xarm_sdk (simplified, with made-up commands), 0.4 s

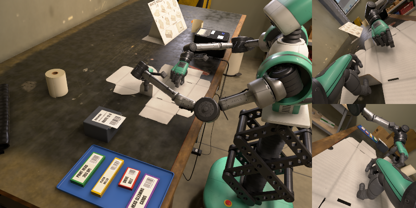R 498 -17 5, 2 22 -98, 9 97 22, 24, tips 17 19 106, 17 74 107, 6 43 74, -10 40 66, -21 39 60. L 624 109 52, 5 -25 -97, -20 95 -25, 25, tips 16 -19 106, 17 -74 107, 6 -44 74, -10 -40 67, -21 -39 60. Base. Camera 204 1150 748, 27 -76 -59, -93 -37 5
right.set_servo_cartesian([497.6, -17.0, 4.9, 167.2, -0.2, 174.9])
right.set_gripper_position(217)
right.move_thumb(16.7, 19.1, 106.0)
right.move_index(16.6, 74.1, 107.3)
right.move_middle(6.0, 43.0, 74.1)
right.move_ring(-9.6, 40.5, 66.3)
right.move_little(-21.4, 39.2, 60.0)
left.set_servo_cartesian([623.6, 109.4, 51.9, -165.3, 0.0, -167.8])
left.set_gripper_position(218)
left.move_thumb(16.3, -19.4, 106.3)
left.move_index(16.6, -74.3, 107.2)
left.move_middle(6.1, -43.7, 74.5)
left.move_ring(-10.1, -39.9, 66.5)
left.move_little(-21.0, -38.9, 59.7)
base.move(0.0, 0.0, 0.0)

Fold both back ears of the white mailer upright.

right.set_servo_cartesian([497.4, -16.3, 2.3, 167.1, -0.3, 175.0])
right.set_gripper_position(208)
right.move_thumb(17.5, 20.1, 106.0)
right.move_index(16.5, 74.4, 107.3)
right.move_middle(6.0, 43.8, 73.6)
right.move_little(-21.2, 39.2, 60.1)
left.set_servo_cartesian([632.0, 101.5, 59.0, -165.1, 0.2, -150.4])
left.set_gripper_position(215)
left.move_thumb(17.0, -19.6, 106.3)
left.move_index(16.5, -74.3, 107.8)
left.move_middle(6.2, -43.7, 73.8)
left.move_ring(-10.1, -40.0, 66.6)
left.move_little(-21.0, -38.9, 59.2)
